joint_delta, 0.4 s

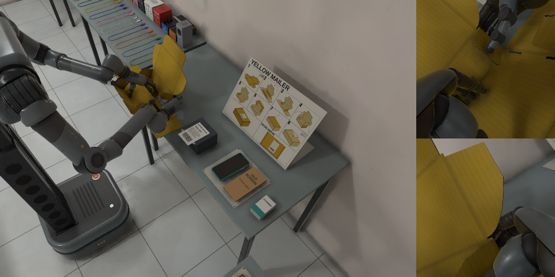R joints 11 31 -33 89 81 -11 30, 604 -77 50, 21 93 -30, 97 -23 -3, 54, tips 17 11 124, 27 81 125, 6 81 125, -16 81 121. L joints 17 30 -51 103 10 -57 36, 519 40 16, 2 0 -100, -89 45 -2, 96, tips 17 14 122, 29 -107 123, 6 -111 123, -18 -108 121. Torso joints 717. Base. Camera 138 -1083 1125, 35 50 -79, 83 -56 1

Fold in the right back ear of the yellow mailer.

R512487520477623464370494t500498500i499495500m500490500r501490500 L503497497486513495498500t503503499i500500500m500503502r500500500 B500500500
